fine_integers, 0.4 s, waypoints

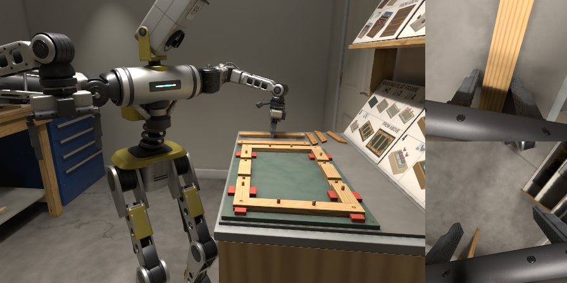R 309 -348 1046, 0 0 -100, 0 100 0, 110. L 106 543 876, -10 -10 -99, -70 71 0, 50. Base. Camera 978 -452 1234, -77 57 -29, 60 80 -2
30856,-34818,104565,-11,-31409,23,11000,10619,54263,87623,11427,-27853,808,5046,0,0,0

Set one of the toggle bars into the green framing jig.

30856,-34821,104569,-10,-31411,24,11000,10649,54325,87602,11425,-27856,811,38,-18,0,-1
